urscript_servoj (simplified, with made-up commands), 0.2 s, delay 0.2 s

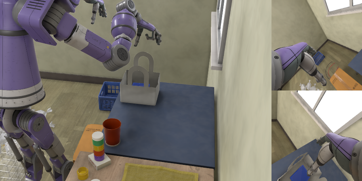R joints 44 35 -16 102 7 -108 56, 497 -361 277, -2 -4 -100, 64 -77 2, 96, tips 15 -11 123, 24 105 124, 6 105 125, -10 41 66. L joints 66 -5 -43 89 10 -107 45, 516 -68 353, 0 0 -100, -100 0 0, 96, tips 15 12 123, 21 -106 124, 4 -106 125, -13 -107 122. Torso joints 530. Camera -906 -1020 958, 76 39 -53, 46 -89 0
right: servoj([0.7625, 0.6132, -0.2817, 1.7746, 0.1306, -1.8796, 0.9767])
right: rq_move(0)
right: set_thumb([0.015, -0.011, 0.123])
right: set_index([0.024, 0.105, 0.124])
right: set_middle([0.006, 0.105, 0.125])
right: set_ring([-0.010, 0.041, 0.066])
left: servoj([1.1523, -0.0885, -0.7472, 1.5596, 0.1746, -1.8615, 0.7872])
left: rq_move(0)
left: set_thumb([0.015, 0.012, 0.123])
left: set_index([0.021, -0.106, 0.124])
left: set_middle([0.004, -0.106, 0.125])
left: set_ring([-0.013, -0.107, 0.122])
set_torso([0.530])

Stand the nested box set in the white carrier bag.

halt
